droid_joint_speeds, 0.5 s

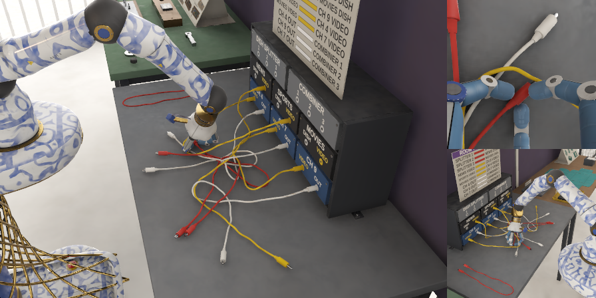R joints 22 59 14 84 18 54 -69, 547 1 827, -12 49 -86, 76 61 24, 20, tips 0 -18 133, 15 9 133, -16 9 133. Torso joints 571. Base. Camera 319 -1071 1628, 23 76 -60, 96 -29 -1

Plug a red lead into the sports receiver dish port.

[0.00, 0.00, 0.00, 0.00, 0.00, 0.00, 0.00, 1.00, 0.000, 0.003, -0.002, -0.008, -0.005, -0.004, 0.010, -0.006, -0.003, 0.000, 0.000, 0.000, 0.000]
